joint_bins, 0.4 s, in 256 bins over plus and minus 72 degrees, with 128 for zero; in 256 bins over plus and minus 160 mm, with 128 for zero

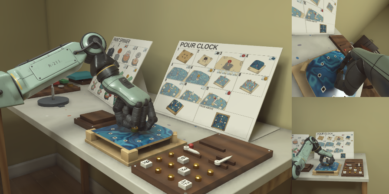R joints -23 14 96 -34 -93 61, 613 107 859, 1 0 -100, 71 -71 0, 8, tips 22 38 128, 24 75 130, 8 54 75, -13 52 67. Torso joints 677. Camera 397 -686 1164, 29 93 -24, 95 -30 0

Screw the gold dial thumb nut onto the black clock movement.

125 144 103 121 100 179 0 128 128 128 128 128 128 128 128 128 128 128 128 128
